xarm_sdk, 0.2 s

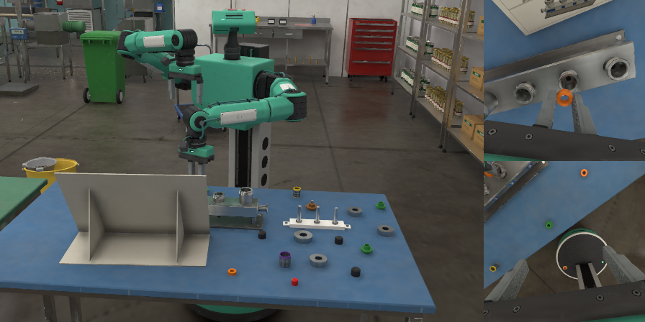R 542 105 1202, 0 0 -100, 0 -100 0, 110. L 729 283 985, 0 0 -100, 0 -100 0, 24. Base. Camera 2019 1211 1634, -81 -47 -34, -51 86 2
right.set_servo_cartesian([541.9, 104.6, 1202.1, 179.9, 0.1, 0.0])
right.set_gripper_position(850)
left.set_servo_cartesian([728.9, 283.1, 985.4, 179.9, 0.0, 0.0])
left.set_gripper_position(182)
base.move(0.0, 0.0, 0.0)

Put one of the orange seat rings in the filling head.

right.set_servo_cartesian([541.3, 105.3, 1202.2, 179.9, 0.1, 0.0])
left.set_servo_cartesian([737.3, 277.1, 980.0, 179.9, -0.5, 0.0])
left.set_gripper_position(69)
